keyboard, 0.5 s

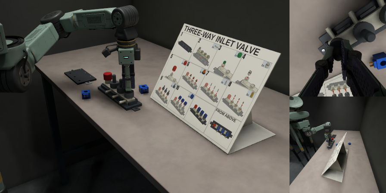R -70 460 1048, 0 100 0, 1 0 100, 12. Base. Camera 1391, -1 44 90, 100 2 0

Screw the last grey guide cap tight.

> r1 e19 z15
